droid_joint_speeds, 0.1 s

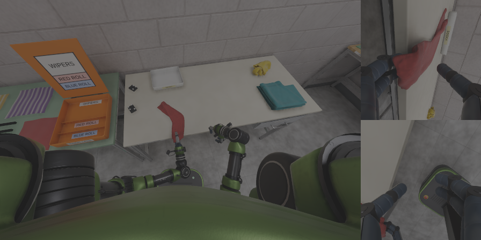R joints 15 -24 129 36 -75 123, 381 -231 882, 14 2 -99, -75 -65 -12, 43, tips 0 -30 145, 12 29 147, -12 29 147. L joints -71 -12 77 -110 -90 -63, 393 26 828, 91 16 -37, 37 7 93, 50, tips 0 34 145, 12 -33 146, -12 -33 147. Torso joints 658. Base. Head 0 62. Camera 95 0 1645, 47 0 -88, 0 -100 0

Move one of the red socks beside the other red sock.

[0.00, 0.00, 0.00, 0.00, 0.00, 0.00, 0.67, 0.000, 0.000, 0.000, 0.000, 0.000, 0.000, 0.000, 0.000, 0.000, -0.02, 0.01, -0.04, 0.01, -0.03, 0.02, 0.68, 0.000, -0.014, 0.000, 0.000, 0.013, 0.000, 0.000, 0.013, 0.000, 0.000, 0.000, 0.000, 0.00, 0.00, 0.00]
